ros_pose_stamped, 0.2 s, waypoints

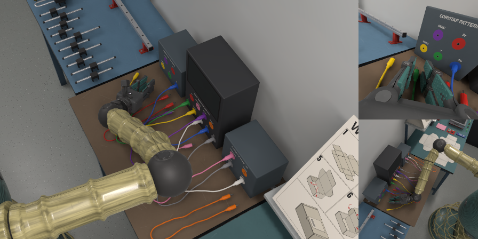R 763 209 30, 82 48 -31, 51 -86 0, 22. Camera 367 -743 1333, 27 48 -83, 87 -49 0
pose: {position: {x: 0.7634, y: 0.2087, z: 0.0301}, orientation: {x: -0.780, y: -0.211, z: -0.568, w: 0.155}}
gripper: {position: 0.0220}

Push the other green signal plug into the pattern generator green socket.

pose: {position: {x: 0.7635, y: 0.2086, z: 0.0301}, orientation: {x: -0.781, y: -0.207, z: -0.569, w: 0.153}}
gripper: {position: 0.0000}
